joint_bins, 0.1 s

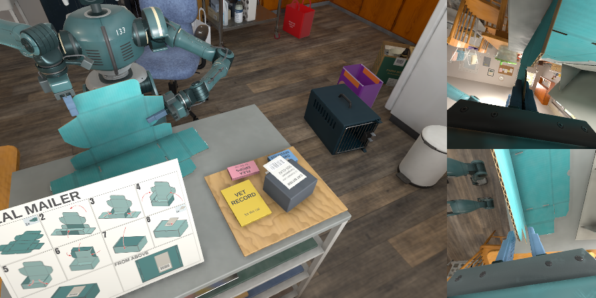R joints 132 22 -121 69 -49 96 121, 514 -158 247, -3 -1 -100, 99 12 -3, 28. L joints 59 50 -63 101 136 -42 116, 484 54 112, 12 -97 -21, 99 13 -4, 2. Torso joints 258. Base. Camera 1296 -28 757, -63 29 -72, 41 91 0

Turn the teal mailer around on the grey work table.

126 120 131 125 131 128 133 51 128 128 128 128 128 128 128 0 128 128 128 128
